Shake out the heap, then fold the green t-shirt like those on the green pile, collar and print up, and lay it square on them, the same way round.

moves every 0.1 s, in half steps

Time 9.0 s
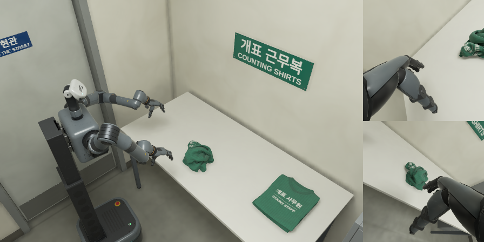C541 R455857570501600500583500556096t517487622i529606624m506607625r482607621e406741508 L442851679500600500417500445096t517513622i529394623m506393625r482393621e339824699

hold
B500500498
B500500492
B501500483
B502500473
R500500496 L502500496 B502500464
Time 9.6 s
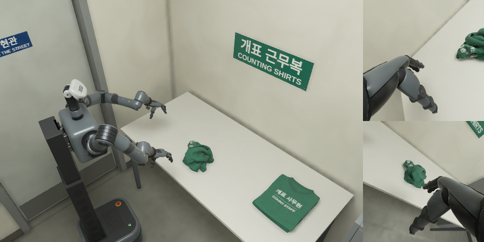C541 R455857565501600500585500552096t517487622i529606624m506607625r482607621e404741505 L447851674500600500414500448096t517513622i529394623m506393625r482393621e344824698

B502500457
B503500450
B503500444
R500500500 B504500438
B504500433
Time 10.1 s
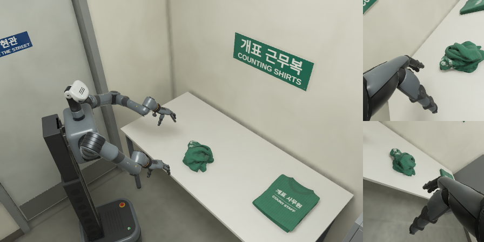C541 R452857545500600500593500537096t517487622i529606624m506607625r482607621e389741492 L462851653500600500407500463096t517513622i529394623m506393625r482393621e368824694

L502500498 B504500427
R500500498 B504500423
B505500419
L498498499 B505500417
B505500415
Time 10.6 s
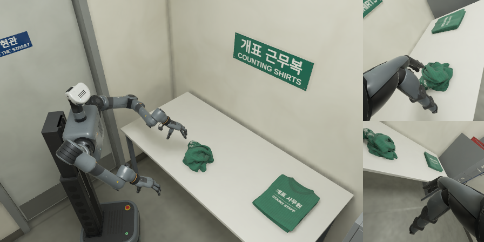C541 R438857510500600500600500507096t517487622i529606623m506607625r482607621e365741480 L481851610500600500400500493096t517513622i529394623m506393625r482393621e402824679

B505500415
B505500415
B504500416
B504499418
B505500421
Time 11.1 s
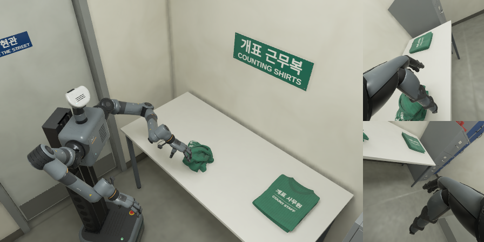C541 R414857481500600500597500477096t517487622i529606624m506607625r482607621e335741475 L486851563500600500403500524096t517513622i529394623m506393625r482393621e431824653

B505500425
B504500430
B504500435
B504500442
B503500449
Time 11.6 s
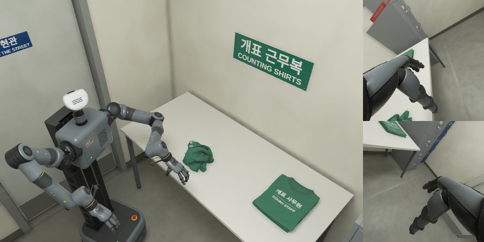C541 R389857463500600500588500453096t517487622i529606624m506607625r482607621e311741477 L479851525500600500412500548096t517513622i529394623m506393625r482393621e449824626

L502500501 B502500456
L502500504 B502500464
R501500503 B502500472
R503500502 B501500480
B501500489
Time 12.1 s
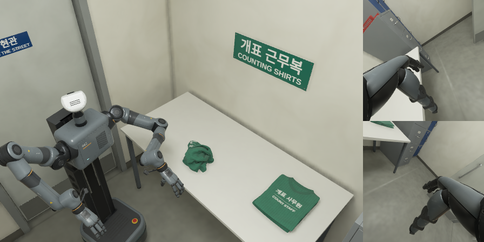C541 R375857457500600500582500442096t517487622i529606624m506607625r482607621e299741481 L472851507500600500419500559096t517513622i529394623m506393625r482393621e454824611

L501500503 B503500496
B511500500
R502500501 B524500501
B537500500
B548500499
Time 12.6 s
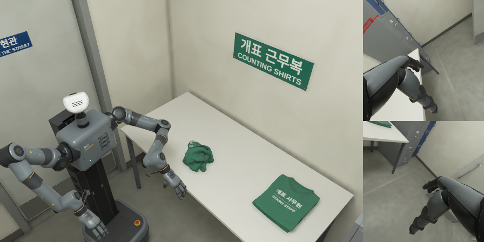C541 R381856453501600499581499442096t517487622i529606624m506607625r482607621e306741476 L478850502501600499419501559096t517513622i529394623m506393625r482393621e462824606

B557500499
B561500499
B561500499
B557500499
B550500500
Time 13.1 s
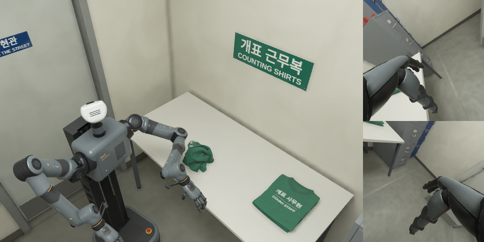C541 R405857435500600500581500442096t517487622i529606623m506607625r482607621e331741457 L502851484500600500419500559096t517513622i529394623m506393625r482393621e487824587

B540500500
B527500500
B513500500
B503500503
B500500510
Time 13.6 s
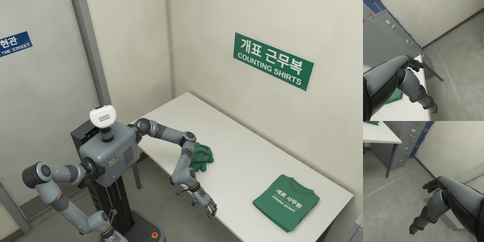C541 R417857426500600500581500442096t517487622i529606623m506607625r482607621e341741450 L515851475500600500419500559096t517513622i529394623m506393625r482393621e497824579

B500500519
B502500528
R508502498 L509504501 B503500535
B503500542
B503500548
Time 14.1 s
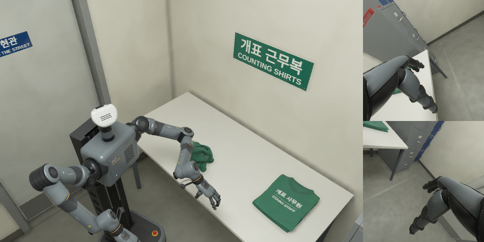C541 R431857430500600500587500450096t517487622i529606623m506607625r482607621e352741446 L522851489500600500414500550096t517513622i529394623m506393625r482393621e494824591

R498498503 B504500554
B505500560
L502502501 B505500565
B505500570
B506500575
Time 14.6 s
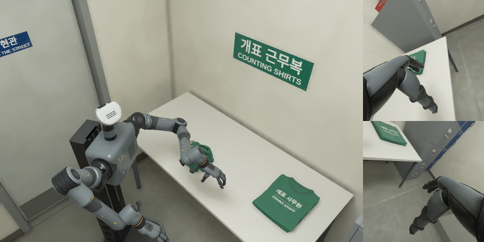C541 R458857443500600500596500471096t517487622i529606623m506607625r482607621e378741441 L534851521500600500404500530096t517513622i529394623m506393625r482393621e483824614

R500498503 B506500578
B506500581
B506500584
B507500586
L499500503 B507500587
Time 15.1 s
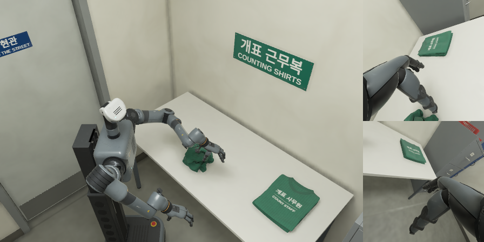C541 R488857469500600500600500501096t517487622i529606623m506607625r482607621e413741443 L537851566500600500400500500096t517513622i529394623m506393625r482393621e462824640

B506500586
B506500586
B507500584
B507500581
R500500500 B506500578
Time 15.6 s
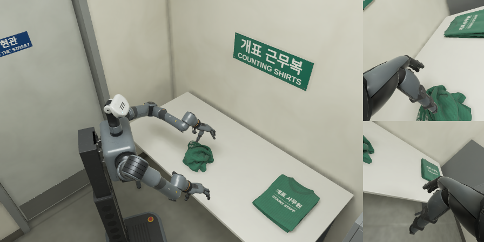C541 R510857504500600500595500531096t517487622i529606623m506607625r482607621e447741457 L527851612500600500405500469096t517513622i529394623m506393625r482393621e432824659

L502500498 B505500574
B505500570
B505500565
B505500559
B505500552
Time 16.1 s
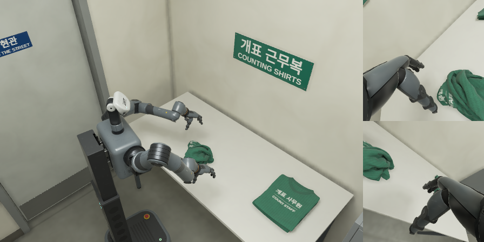C541 R519857536500600500584500554096t517487622i529606623m506607625r482607621e470741475 L508851645500600500416500446096t517513622i529394623m506393625r482393621e405824667

R500500498 B504500545
B503500539
L500498498 B502500531
B502500523
R499500498 L501500496 B502500515
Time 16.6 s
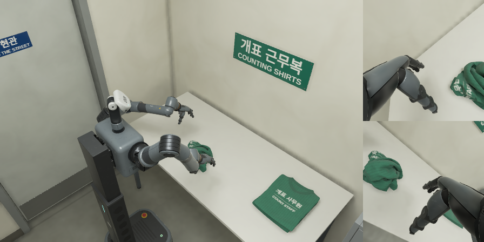C541 R521857553501600500576500565096t517487622i529606623m506607625r482607621e480741486 L496851660500600500423500436096t517513622i529394623m506393625r482393621e391824668

R501500496
hold
L501498498
hold
hold
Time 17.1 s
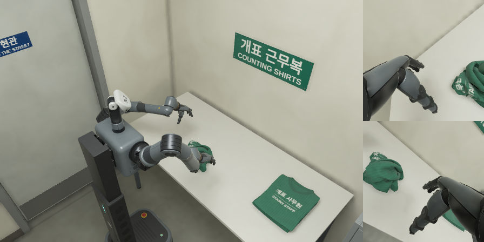C541 R521857555501600500575500566096t517487622i529606623m506607625r482607621e481741487 L495851661500600500424500435096t517513622i529394623m506393625r482393621e390824668

hold
hold
E512500
E539501
E569502
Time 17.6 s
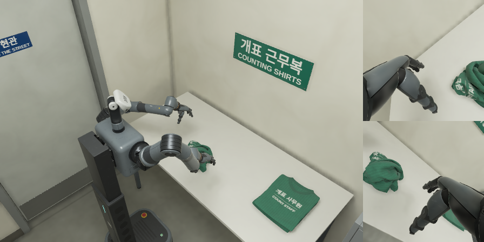C541 R521857555501600500575500566096t517487622i529606623m506607625r482607621e480741487 L495851661500600500424500435096t517513622i529394623m506393625r482393621e390824668

E588502
E586502
E562501
hold
hold
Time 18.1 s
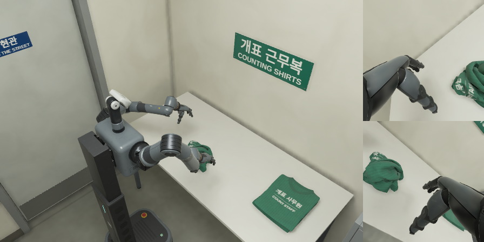C541 R521857555501600500575500566096t517487622i529606623m506607625r482607621e480741487 L495851661500600500424500435096t517513622i529394623m506393625r482393621e390824668

hold
hold
hold
hold
L503510497
L505524491
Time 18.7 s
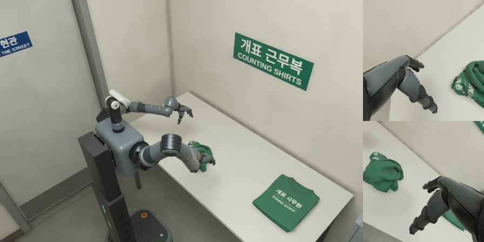C541 R521857555501600500575500566096t517487622i529606623m506607625r482607621e480741487 L495852661500600500424500435096t517513622i529394623m506393625r482393621e390825668

L510540485
L514550481
L517562475
L518570473
L519574472
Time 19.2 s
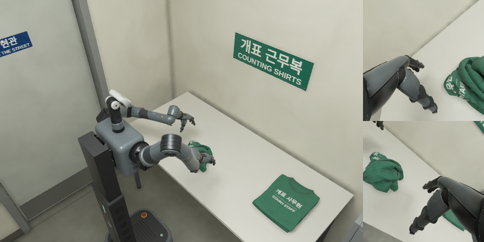C541 R521857555501600500575500566096t517487622i529606623m506607625r482607621e480741487 L500868655500600500424500435096t517513622i529394623m506393625r482393621e393831664

L518572473e517524480
L517566475e516520482
L516556479e514518481
L512542484500498500500e512516484
L506530490
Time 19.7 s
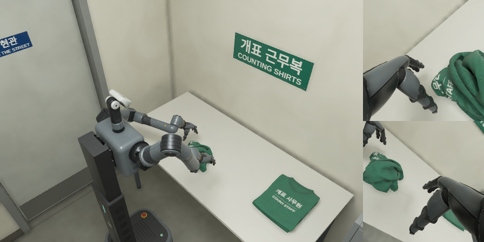C541 R521857555501600500575500566096t517487622i529606623m506607625r482607621e481741487 L504882650500600500425500434096t517513622i529394623m506393625r482393621e397836659

L502516494500500500500
hold
hold
hold
hold
L504528498
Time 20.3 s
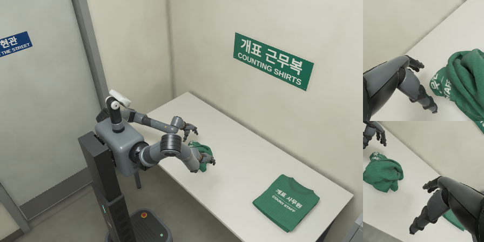C541 R521857555501600500575500566096t517487622i529606623m506607625r482607621e480741487 L504884649500600500425500434096t517513622i529394623m506393625r482393621e397837658

L510556495
L511568494
L511562496
L505540497
hold
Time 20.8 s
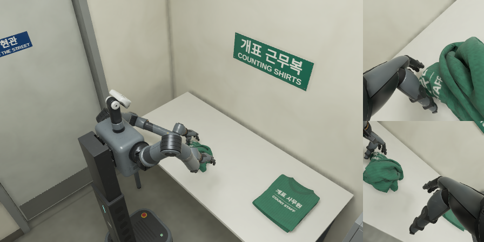C541 R521857555501600500575500566096t517487622i529606623m506607625r482607621e480741487 L507898648500600500425500434096t517513622i529394623m506393625r482393621e399842654

hold
hold
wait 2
L500502500
L500508500
L500512500
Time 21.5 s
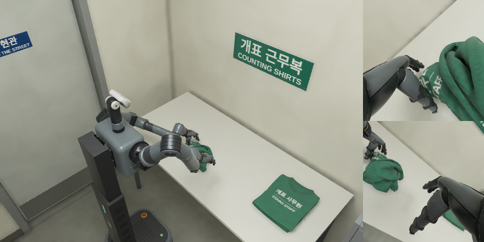C541 R521857555501600500575500566096t517487622i529606623m506607625r482607621e480741487 L506899648500600500425500434096t517513622i529394623m506393625r482393621e399842653

L500512500
L500510500e502498501
L500510500e502498501
L500510500
L500512500
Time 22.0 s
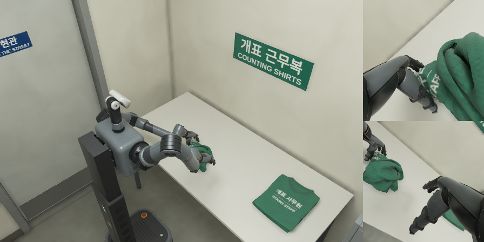C541 R521857555501600500575500566096t517487622i529606623m506607625r482607621e480741487 L506902648500600500425500434096t517513622i529394623m506393625r482393621e400842653

L500512500
L500512500
L500512500
L500510500
L500510500
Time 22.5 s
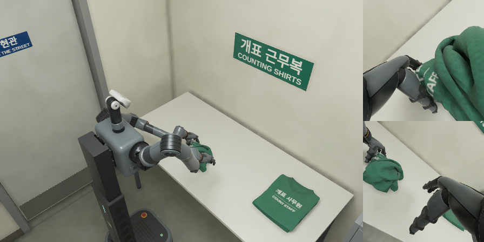C541 R521857555501600500575500566096t517487622i529606623m506607625r482607621e480741487 L507905648500600500425500434096t517513622i529394623m506393625r482393621e400843652

L498512499
L498512499
L500512500
L499512502
L499512502
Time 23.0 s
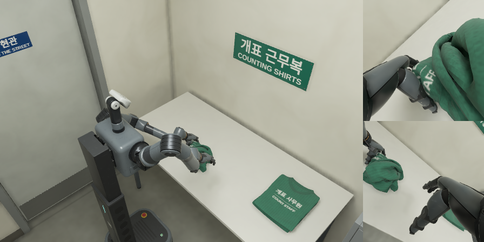C541 R521857555501600500575500566096t517487622i529606623m506607625r482607621e480741487 L507908648500600500425500434096t517513622i529394623m506393625r482393621e400844651

L500512500
L500512500
L500510500
L500510500
L500512500
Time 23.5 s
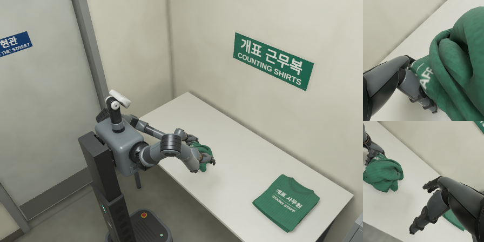C541 R521857555501600500575500566096t517487622i529606623m506607625r482607621e480741487 L507911648500600500425500434096t517513622i529394623m506393625r482393621e400845650

L500512500
L500510500
L498514499
L500500500
hold
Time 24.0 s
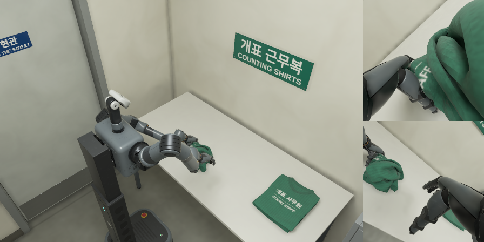C541 R521857555501600500575500566096t517487622i529606623m506607625r482607621e480741487 L506913648501600501425501434096t517513622i529394623m506392624r482393621e400846649

hold
hold
hold
hold
L500500500500500500500
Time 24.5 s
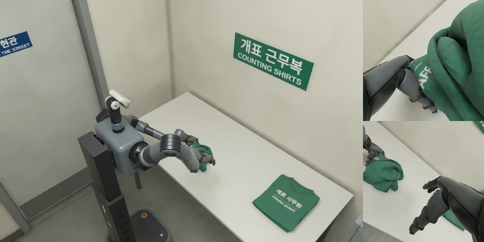C541 R521857555501600500575500566096t517487622i529606623m506607625r482607621e480741487 L507913648500600500425500434096t517513622i529394623m506392624r482393621e400846649

Lt500497501i500501501m500501501r500505500
L500502500t500491503i500505502m500503501r501506500
Lt500484504i499509503m500506501
L497504500t500484503i499510503m500508500r500505500
Lt500493501i500506501m500507500r500504500
